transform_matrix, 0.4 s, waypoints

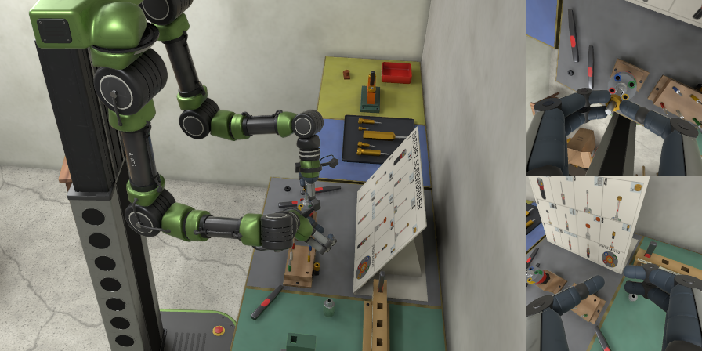R 520 -200 1102, 70 32 -64, 42 -91 0, 23, tips 0 -21 130, 12 20 130, -12 20 130. L 475 84 1022, -3 27 -96, 17 -95 -27, 12, tips 0 15 129, 12 -13 130, -12 -14 130. Base. Camera 424 -1361 2223, -4 78 -62, 100 4 -2
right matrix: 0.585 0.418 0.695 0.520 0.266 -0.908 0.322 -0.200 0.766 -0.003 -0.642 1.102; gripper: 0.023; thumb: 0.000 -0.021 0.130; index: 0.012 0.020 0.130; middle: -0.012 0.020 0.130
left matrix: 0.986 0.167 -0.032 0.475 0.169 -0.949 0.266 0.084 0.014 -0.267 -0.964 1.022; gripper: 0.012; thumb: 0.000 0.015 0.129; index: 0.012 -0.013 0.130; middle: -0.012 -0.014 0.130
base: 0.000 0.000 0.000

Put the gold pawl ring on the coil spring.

left matrix: 0.986 0.166 -0.029 0.475 0.168 -0.950 0.265 0.084 0.016 -0.266 -0.964 0.989; gripper: 0.000; thumb: 0.000 0.013 0.128; index: 0.012 -0.011 0.129; middle: -0.012 -0.011 0.128
